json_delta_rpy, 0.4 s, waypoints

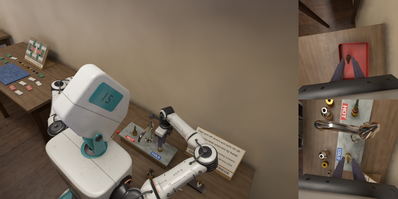R 451 -95 982, 0 0 -100, 100 7 0, 28. L 507 526 915, 0 0 -100, 100 7 0, 28. Base. Camera -149 -398 1886, 62 44 -65, 63 -77 7

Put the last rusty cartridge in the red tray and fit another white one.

{"right": {"position": {"x": -0.3, "y": -11.8, "z": 45.1}}, "left": {"position": {"x": -2.2, "y": -14.9, "z": 98.4}}, "base": {"forward": -0.1, "left": 0.0, "turn_left": 0.0}}
